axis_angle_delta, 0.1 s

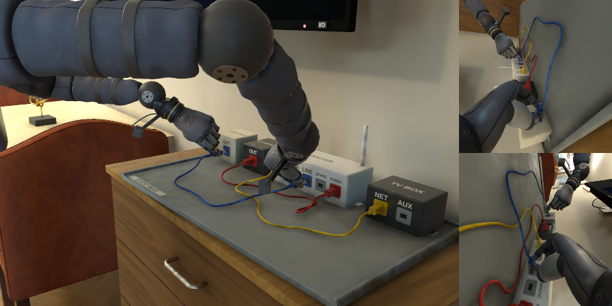R 657 -234 901, 69 6 -72, -2 100 6, 1, tips 15 36 124, 16 60 125, 7 45 63, -10 43 56, -22 42 51. L 655 64 900, 69 -4 -72, 4 100 -2, 3, tips 16 -34 124, 16 -58 126, 7 -46 62, -10 -43 56, -22 -42 51. Base. Camera -27 -876 1247, 59 75 -29, 79 -61 0

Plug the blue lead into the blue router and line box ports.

right position: 0.4 0.0 0.0; rotation: 0.94 0.34 0.04 1.0; gripper: 0.1; thumb: 0.4 3.0 -1.4; index: 0.6 -2.9 -1.4; ring: 0.0 0.0 0.0; little: 0.1 0.0 0.1
left position: 0.4 -0.1 0.1; rotation: 0.82 0.33 -0.46 1.3; gripper: 0.0; thumb: 0.1 -1.5 -0.5; index: 0.2 1.4 -0.5; middle: 0.0 0.0 0.0; ring: 0.0 0.0 0.0; little: 0.0 0.0 0.0
